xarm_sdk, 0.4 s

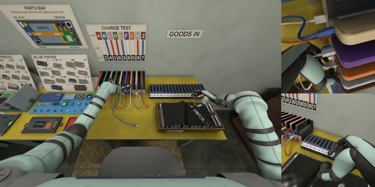R 380 -282 1014, 2 57 -82, 100 -4 0, 14, tips 14 21 90, 14 58 92, 5 37 63. L 583 70 889, 56 -82 -10, 16 -1 99, 10, tips 15 -23 90, 15 -55 91, 5 -37 62. Base. Head 0 49. Camera 99 -1 1442, 62 0 -79, 0 -100 0
right.set_servo_cartesian([380.0, -281.8, 1014.3, -179.9, -35.1, 87.5])
right.set_gripper_position(146)
right.move_thumb(14.0, 20.6, 90.2)
right.move_index(14.5, 57.5, 91.8)
right.move_middle(5.3, 36.7, 62.6)
left.set_servo_cartesian([582.6, 70.4, 888.9, 95.6, 7.0, 35.2])
left.set_gripper_position(107)
left.move_thumb(14.9, -23.4, 90.2)
left.move_index(14.7, -55.4, 90.9)
left.move_middle(5.4, -37.0, 61.5)
base.move(0.0, 0.0, 0.0)
head.move(-0.2, 48.7)

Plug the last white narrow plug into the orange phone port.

right.set_servo_cartesian([379.2, -281.8, 1014.6, -179.9, -35.1, 87.6])
right.set_gripper_position(149)
right.move_thumb(14.0, 20.5, 90.2)
right.move_index(13.7, 57.8, 91.0)
right.move_middle(5.3, 36.7, 63.1)
left.set_servo_cartesian([564.3, 67.6, 889.6, 91.5, 2.5, 34.9])
left.set_gripper_position(116)
left.move_thumb(14.6, -23.4, 90.4)
left.move_index(14.4, -57.4, 90.9)
left.move_middle(5.4, -36.8, 61.6)
base.move(-0.2, 0.1, 0.0)
